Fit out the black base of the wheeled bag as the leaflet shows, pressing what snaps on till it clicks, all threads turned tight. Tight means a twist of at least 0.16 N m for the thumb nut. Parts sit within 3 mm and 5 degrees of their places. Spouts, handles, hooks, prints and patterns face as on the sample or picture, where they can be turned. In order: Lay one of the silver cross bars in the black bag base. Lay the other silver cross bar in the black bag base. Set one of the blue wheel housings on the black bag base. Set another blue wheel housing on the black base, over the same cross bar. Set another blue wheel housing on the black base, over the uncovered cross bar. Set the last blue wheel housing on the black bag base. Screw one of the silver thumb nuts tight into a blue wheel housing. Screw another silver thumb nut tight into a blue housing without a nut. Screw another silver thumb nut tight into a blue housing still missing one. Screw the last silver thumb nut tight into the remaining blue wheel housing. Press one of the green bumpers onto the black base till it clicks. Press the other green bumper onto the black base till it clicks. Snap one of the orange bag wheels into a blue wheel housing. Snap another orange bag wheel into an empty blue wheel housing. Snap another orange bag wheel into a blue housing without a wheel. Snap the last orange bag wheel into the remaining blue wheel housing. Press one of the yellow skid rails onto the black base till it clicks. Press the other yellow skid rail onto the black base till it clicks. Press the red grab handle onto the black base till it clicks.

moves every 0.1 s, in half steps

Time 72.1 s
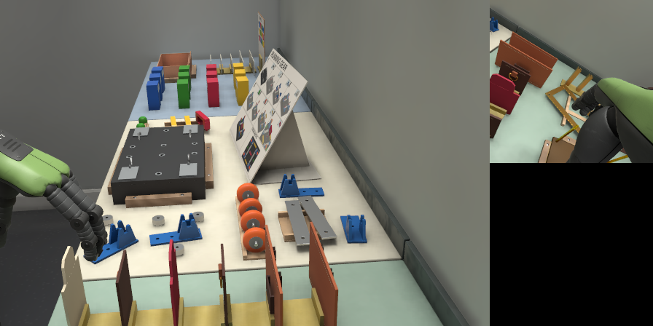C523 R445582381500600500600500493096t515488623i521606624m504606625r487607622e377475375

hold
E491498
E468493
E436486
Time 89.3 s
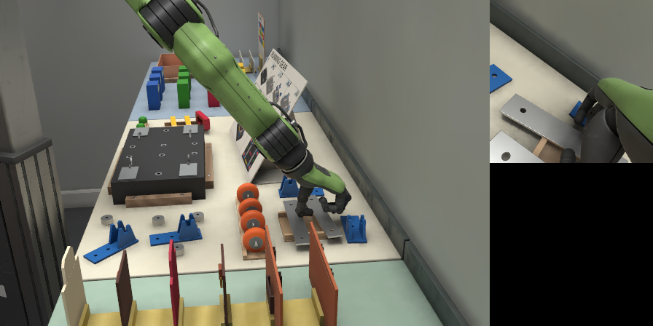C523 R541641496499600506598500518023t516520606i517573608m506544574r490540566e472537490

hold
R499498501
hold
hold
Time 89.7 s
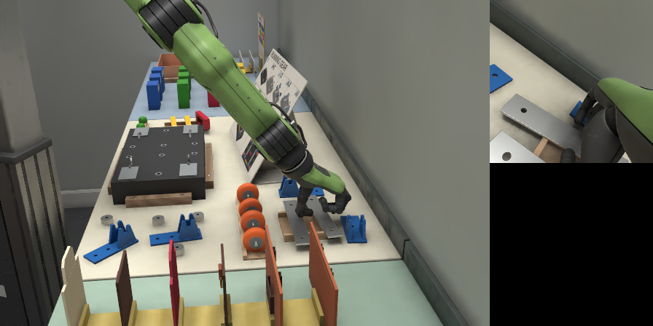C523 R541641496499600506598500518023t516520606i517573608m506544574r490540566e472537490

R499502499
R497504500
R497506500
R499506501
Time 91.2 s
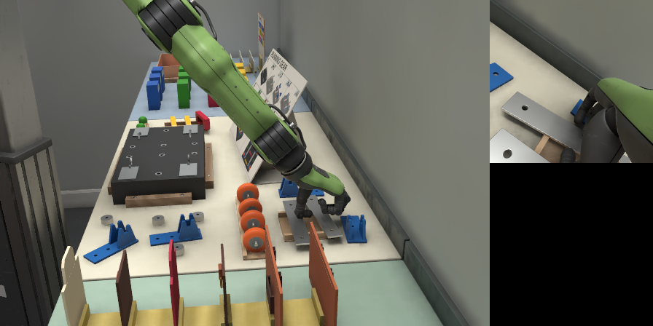C523 R540641495499600507598500518022t517521606i517573608m506544574r490540566e471538490

hold
Ri501495500
Rt500503500i500495500
Ri500495500
Rt500498500i500499500
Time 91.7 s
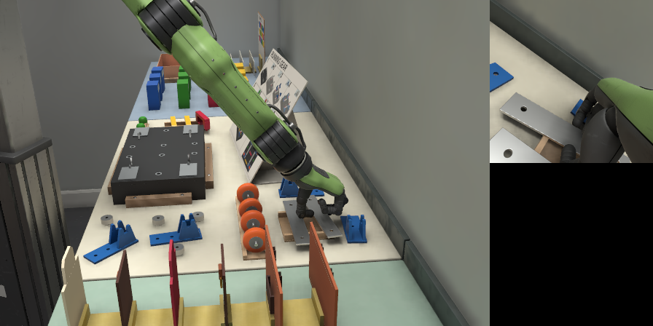C523 R540642496499600507598500518015t517524606i517566608m506544574r490540566e471538491

Rt500502499i501497498m500500499r500500499
Rt500503499m500500498r500500498
Rt500504499i500496499m500500497r500500497
Rt500504499i500495498m500500497
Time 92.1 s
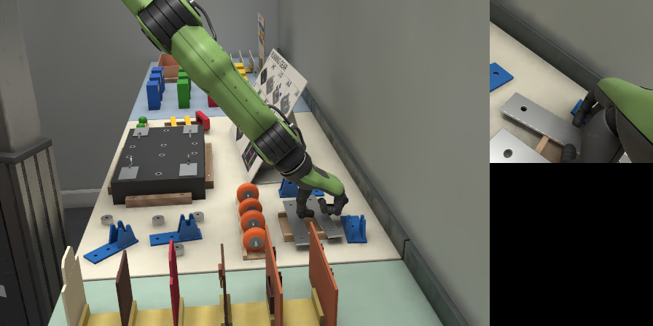C523 R540642496499600507598500518015t517525606i517567608m506544571r490540563e471539491

Rt500504499i501494498m500500497r500501498
Rt500505499i501493498m500500497r500501498
hold
R504496498t500506498i501492497m500500498r500501497
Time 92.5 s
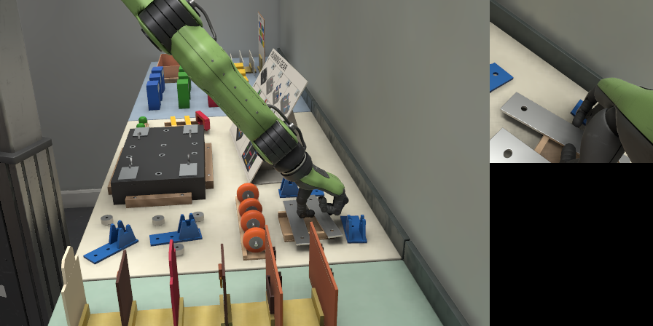C523 R540641496499600507598499518015t517525607i517567608m506544568r490541561e471539491

R508482497499500501500
R516460501496504504500t501507497i502491496m500501498
R516436515495510506500t501509496i502489495r500500499
R515434533492520503500
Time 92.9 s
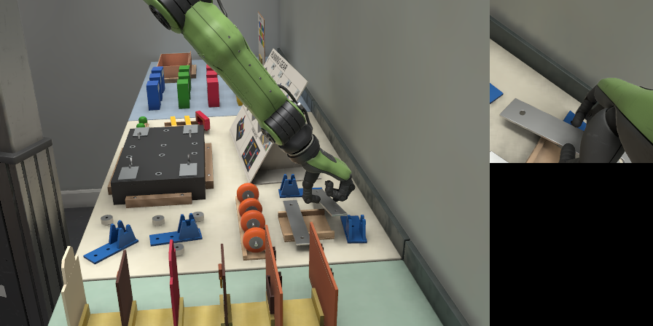C523 R544632497497600504599503512015t518525607i517566608m506545566r490542559e476528487

R517448549493530493500t500511496i502488495m500500498r500501498
R519458559494536483500
R519456559496536477500
R512450555498536473500
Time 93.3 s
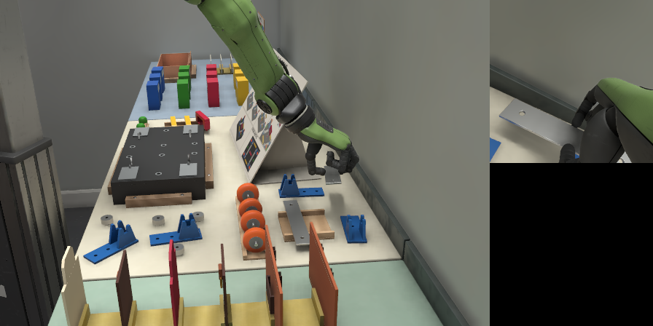C523 R548623508507600500599493490015t518525607i518566608m506545564r490543557e484517488

R505444551497536470500
R498436550499534466500t500512494i502488494m500501499r500500499
R492428547503532465500
R485420543504530463500
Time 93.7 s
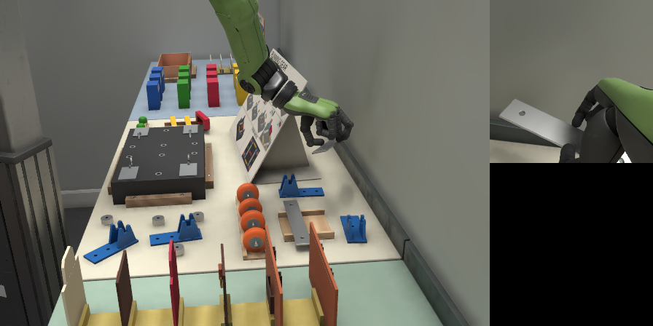C523 R548608519533594495587468463015t518525607i518566608m506545563r490543556e489512493

R476412541504528460500
R469406537506526459500
R464402532507524457500
R461402527508520459500
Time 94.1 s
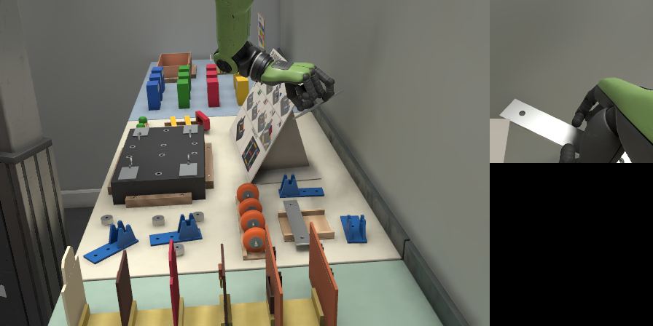C523 R542587527558581492566447446015t518525607i518566608m506546563r490543556e493507497

R458406521508516461500
R464420515506512467500
R475444509503508476500
R486468503502506486500
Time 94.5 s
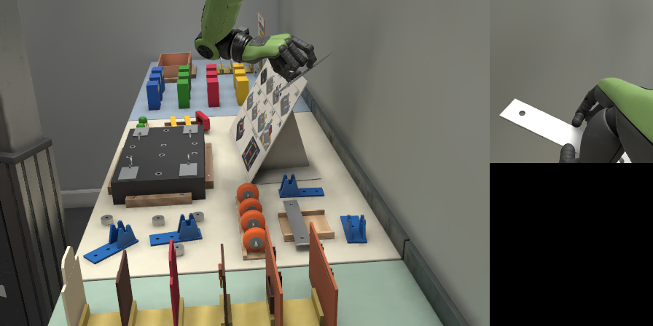C523 R536573530572569490551438440015t518525607i518566608m506546563r490543556e496504501

R494486500
hold
hold
hold
R500494500e500492500
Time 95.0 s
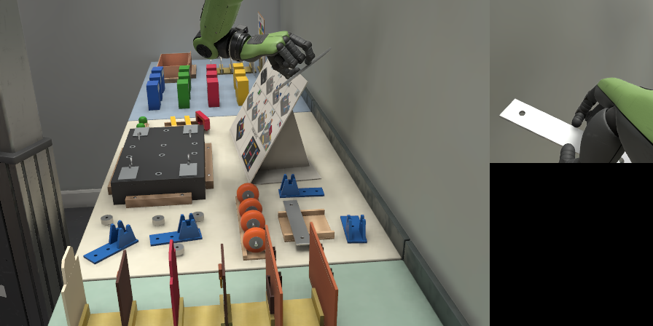C523 R535571530574567489548437439015t518525607i518566608m506546563r490543556e496504501

R500482500e500480500
R500468500e500466500
R499462499e500462500
R499468499e500468500
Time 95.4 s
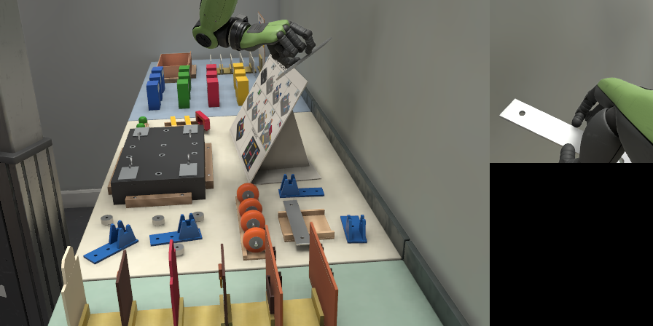C523 R535565530574567490548437439015t518525607i518566608m506546563r490543556e496498501

R500482500
R500496500
hold
hold
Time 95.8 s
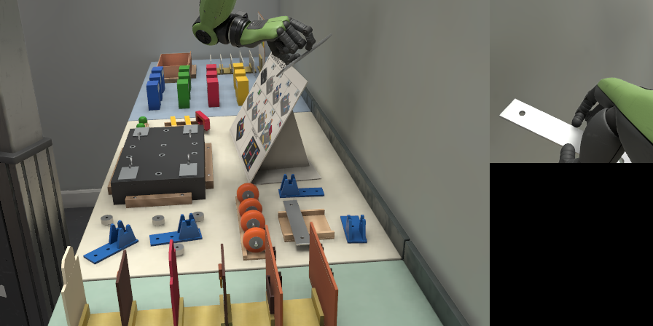C523 R535564530574567489548437439015t518525607i518566608m506546563r490543556e496496501

hold
hold
B495500495
B484500485
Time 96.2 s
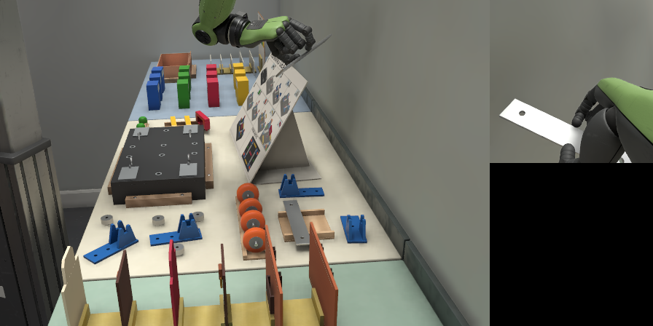C523 R535564528574567489548437439015t518525607i518566608m506546563r490543556e496496500

B472501473
R495498488 B461501463
R495498485 B451502455
B443503448
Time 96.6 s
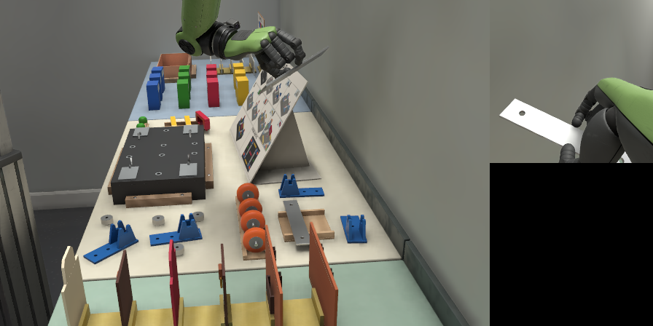C523 R525564492572567480540437433015t518525607i518566608m506546563r490543556e485497474

B438503442
B435503441
B434504439
B436504440
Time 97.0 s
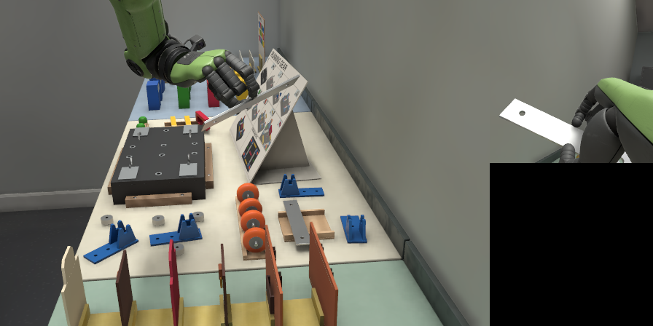C523 R505564447568567469529437428015t518525607i518566608m506546563r490543556e460496431

B440503445
R498498504500500500500 B446503452
B454502457
R502498505 B464502467
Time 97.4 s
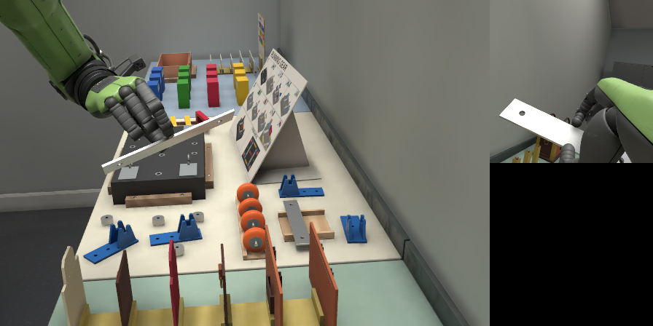C523 R479564406563567459517437424015t518525607i518566608m506546563r490543556e432496398

R504498506 B475501478
B487501489
R506498508 B496501501
B501501512
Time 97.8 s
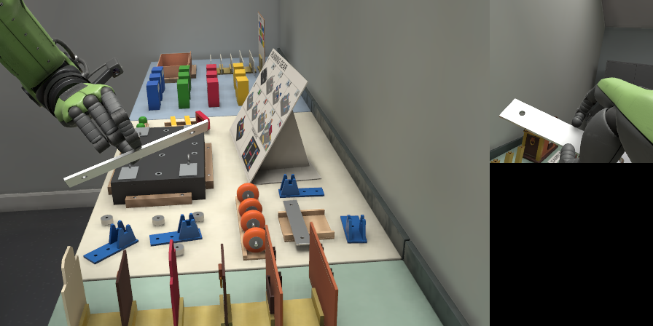C523 R471563396561566457514437424015t518525607i518566608m506546563r490543556e424496390

R505500505 B501501523
R501500502 B500501535
R498498499 B500501546
B500501556
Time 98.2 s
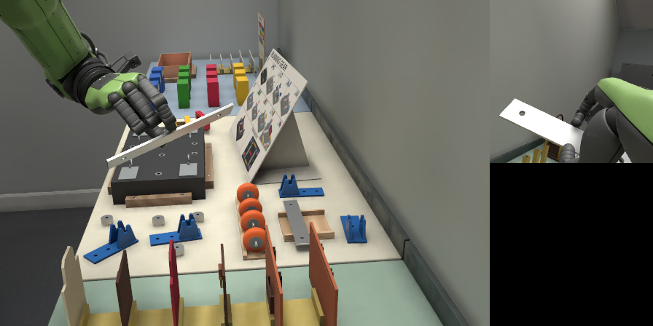C523 R480563414566567464524437426015t518525607i518566608m506546563r490543556e432496399

R500498504 B500501564
B500501571
B500501576
B499501578
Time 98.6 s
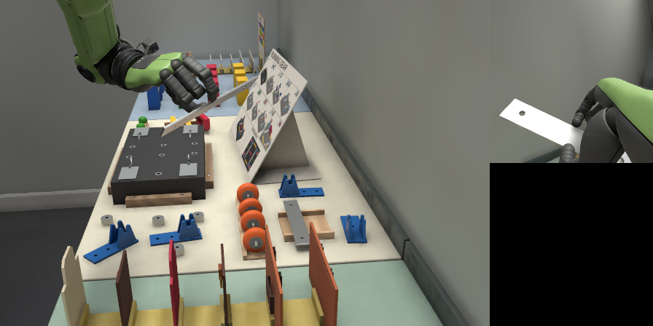C523 R491563448572567479539437433015t518525607i518566608m506546563r490543556e446497421

B499501579
R499498502500498500500 B499501578
B500501575
B500501570
